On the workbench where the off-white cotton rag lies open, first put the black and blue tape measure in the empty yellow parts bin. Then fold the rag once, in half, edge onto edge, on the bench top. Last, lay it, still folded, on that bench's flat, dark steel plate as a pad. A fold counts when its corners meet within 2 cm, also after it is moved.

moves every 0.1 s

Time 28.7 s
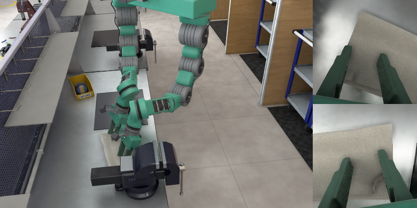C534 R439730522463591482457500590041e457690626 L454730484464592483456500590042e521705571

R525501512502501495500 L517501508501502498500
R523499510501500498514 L515498506500501499514
R517490509 L512489504
R510479508501500500523 L509479501500500500516
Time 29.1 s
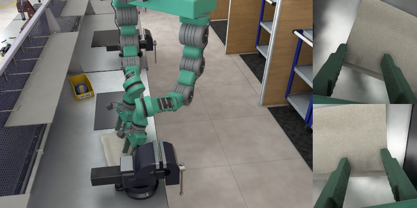C534 R447728527465592484457500590054e459691628 L459728487465592484458500591057e524706573

R500473506 L504473495
R491474504 L498474489
R490483503 L496483490
R494492502 L497492495
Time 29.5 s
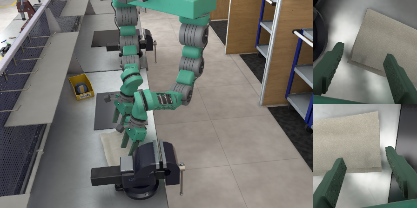C534 R445719528466593484458500591066e459689628 L459719483465592484458500591066e522702569

hold
hold
hold
R492504497499502500463 L491504498500502500463
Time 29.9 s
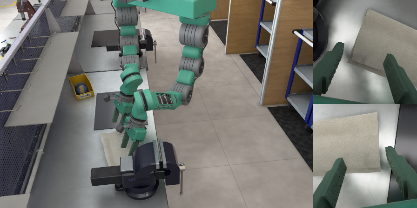C534 R445719528466593485458499591066e458689628 L459719483465592484458500591066e522702568

R483508495499504500500 L482509496500503499500
R473513493499505500500 L473513494500505499500
R468514492500505500500 L468514492500506500500
R467516491500505500500 L466516492500506501500
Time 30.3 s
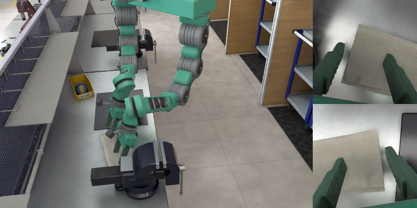C534 R434724525465593487464500593061e455689626 L449725481465593487464500593061e517700565

R469516491500506500500 L468516493500505501500
R477516493 L475516495500504500500
R485515496499503500500 L484516496499503500500
R494515499 L493514498
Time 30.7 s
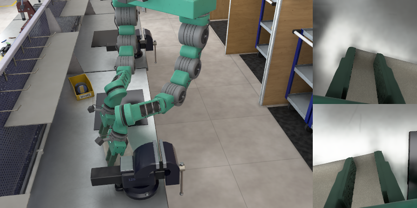C534 R426730522464593488469500595029e452688623 L440731478465593488469500595029e513698562

R498512500500500500491 L498512501500500501491
R501508498 L500507502500500500500
R501503496500500500490 L499505503500500500490
R501504496500500500490 L499506505500500500490
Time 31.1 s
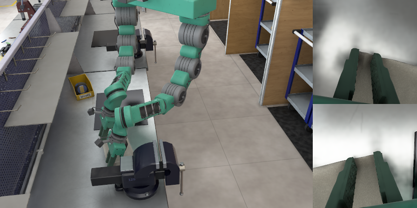C534 R426733521464593488469500595029e452688623 L439733478464593488469501595021e513698562

R501505497500500500490 L499505507501500500490
R502504496500500500490 L499505507501500500491
R502504496500500499491 L499505506501500500494
R502504496500500499493 L499505506
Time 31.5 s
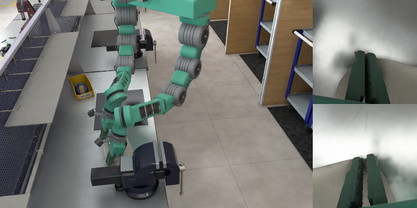C534 R426733519464593488469500595007e452686621 L438733480464592488469500595004e513699563

R501504497500500500495 L499505506500500500495
hold
L500504504501500499500
hold
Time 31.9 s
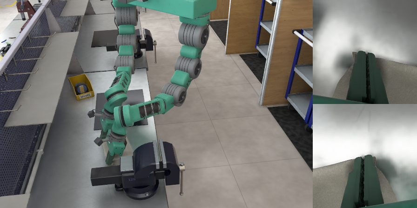C534 R426734519464592488469500595002e452686620 L438733481464592488469501595002e513700564

R501502501
R501499501 L501500502
R501495501 L501496502
R500489501 L501491501
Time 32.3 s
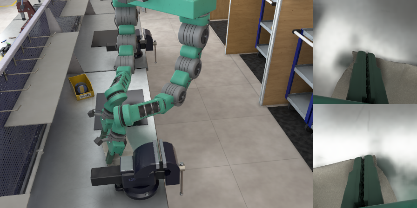C534 R426733519464593488469500595002e452686620 L438733482464593488469500595002e513699564

R500486500 L500487500
R500490500 L500489500
R500496500
hold
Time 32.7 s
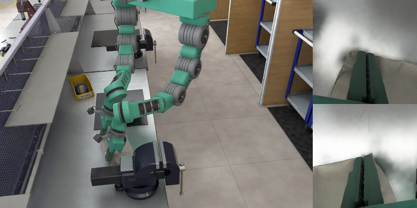C534 R426730519464593488469500595002e452685620 L438729482464593488469500595002e513699563

hold
hold
R504489500 L503489501
R508477502 L507477503
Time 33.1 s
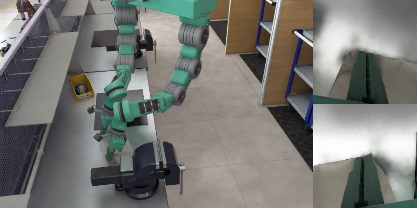C534 R427727519464593488469500595002e452684620 L439727482464593488469500595002e513698563

R510463502 L509464503
R508459505 L509459505
R507458515 L507459515
R506465529500501500500 L505464528500501501500
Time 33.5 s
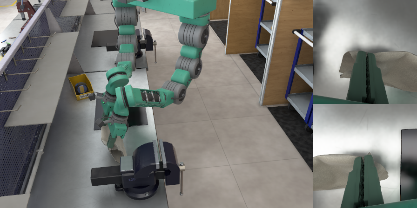C534 R430711522464592487469501595002e453681620 L442711486464592488469500595002e513696563

R507479544 L504478543
R506491553501502500500 L504490552500501502500
R505498557 L503497556500502502500
R505499558501502501500 L503498557500502502500
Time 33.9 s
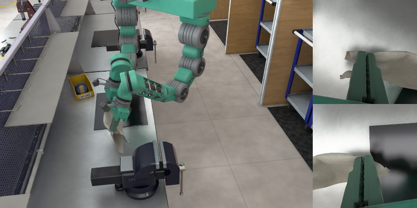C534 R432707542464592488470501596002e454688633 L443707506461591488471500596002e517700573

R505500558 L503499556500502501500
R504500557501502501500 L502499556500501501500
R504499557 L502499557500501502500
R504499558501502500500 L502499557500502502500
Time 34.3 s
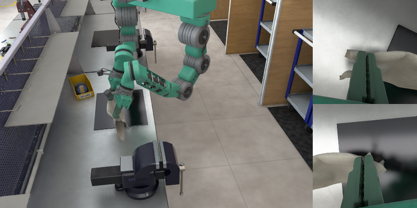C534 R434706564463592488472501596002e455694652 L444706528459590488472500596002e523706586

R505500558501502500500 L503498556500502502500
R504500558501502501500 L503498556500502501500
R504500557 L503498556500501501500
R504500556501502501500 L502499554500502502500
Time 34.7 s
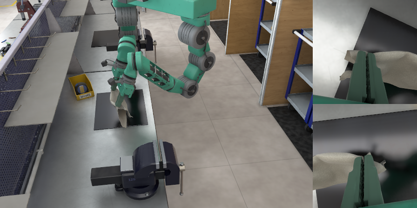C534 R435706586462592489474501597002e454696672 L444705549457589488474501597002e531709596

R504500549 L502499547
R503500539 L502499537
R501500522 L501499521
hold
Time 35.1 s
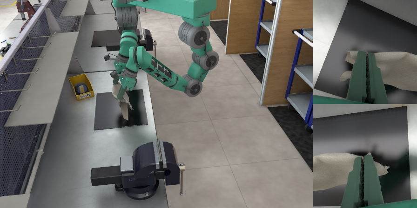C534 R436705600462592489475501597002e453694687 L445705562456589488475500597002e537710601

hold
hold
hold
hold
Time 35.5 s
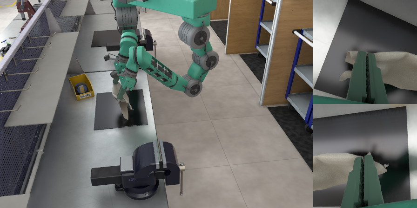C534 R436705599462592490475500597002e453694688 L445705562456589489475500597002e537710601

hold
R500501501
hold
hold
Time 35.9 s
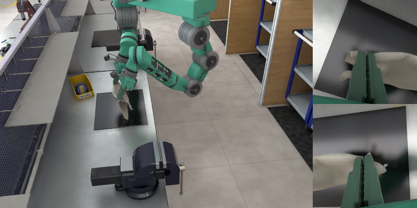C534 R436706600461592490475500597002e453694688 L445705562456589488475500597002e537710601

hold
hold
R496511499 L496511499500500501500
R491522498e500514503 L491523499e504503502
R487533497 L487533498
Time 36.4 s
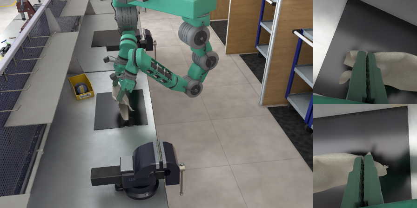C534 R435710599461592490475500597002e453697688 L443709562455589489475500597002e538711602

R485535496 L485535497
R484536496e501519505 L484536497e503504502
R483534496 L484534496
R483531497 L484531497
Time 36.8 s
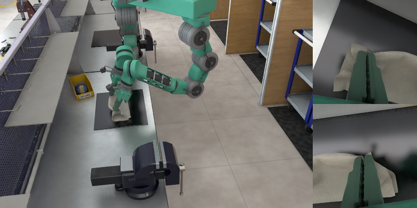C534 R428723598462592490475500597002e453704690 L437723560455589489475500597002e540713603

R484528496 L484528497
R487522496e501505501 L486522497e494507498
R490517498 L490517498
R495509500 L495509499
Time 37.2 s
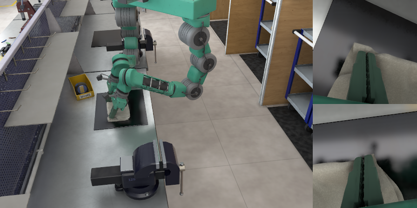C534 R423732596461592490475500597002e454707691 L432732559455589488475500597002e538715602

hold
hold
R500503502500500500511 L502502499500500499512
R500502504500500500523 L502501498500500499524
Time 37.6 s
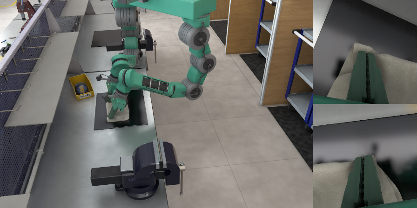C534 R423732596461592489475501597002e454707691 L431732558455588488475500597002e538715602

R500502506 L503500496
R500501508501500500530 L504499495500500500532
R500501509 L504499493
R500501510 L503498493
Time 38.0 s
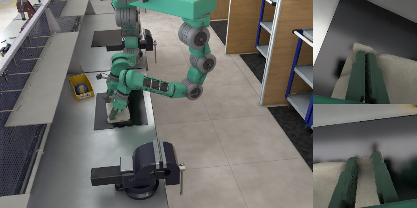C534 R422731598461592489475501597028e454707693 L433731556455588488475500597007e538715602

R500502508 L502499495
R500504507 L501499497
R499503508 L502499495
R499501511 L503499491
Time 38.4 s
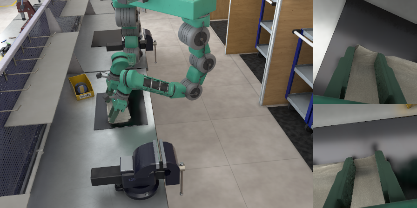C534 R422731601461592489475501597033e455706695 L433730554455588488475500597034e538715601

R498501515 L504500487
R498499517 L503498486
R500493515 L505491488
R504483511500501500512 L508482493500500500511
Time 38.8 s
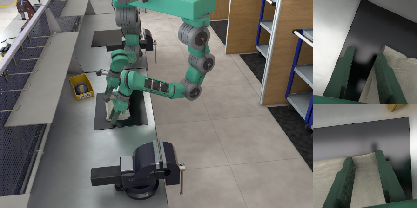C534 R422729607461592490475500597033e455705700 L435728550455588488475500597034e536715600

R514468505 L515468501
R524457502500500500516 L522457507500500500516
R531452500 L528453512
R532456501 L529456513
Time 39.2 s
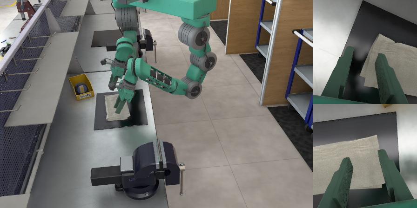C534 R431713608461592489475501597046e453699699 L444712552454588488475500597039e537713601

R522473501 L520472509
R510488500 L509488504
hold
hold
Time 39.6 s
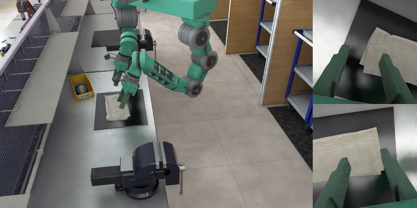C534 R435708608461592490475500597049e452694697 L447707554455588488475500597050e538711601

hold
hold
hold
L502509506500502500474
L505519513500503500500
